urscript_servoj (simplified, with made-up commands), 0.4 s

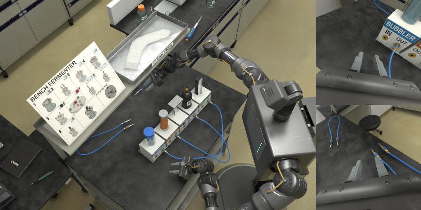R joints 55 69 -85 68 -8 15 -100, 624 -587 62, 76 25 -60, 28 -96 -4, 38. L joints 53 19 -100 112 19 -76 -110, 512 -9 66, 75 -28 -60, -33 -94 3, 31. Torso joints 762. Base. Camera 538 645 1659, 1 -56 -83, -99 8 -7
right: servoj([0.9557, 1.2036, -1.4811, 1.1889, -0.1467, 0.2600, -1.7517])
right: rq_move(167)
left: servoj([0.9248, 0.3353, -1.7477, 1.9558, 0.3278, -1.3298, -1.9239])
left: rq_move(183)
set_torso([0.762])
set_base([0.000, 0.000, 0.0000])

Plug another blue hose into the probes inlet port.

right: servoj([1.0465, 1.1229, -1.4963, 1.0325, -0.2603, 0.2651, -1.7843])
set_base([0.000, 0.000, -0.0001])
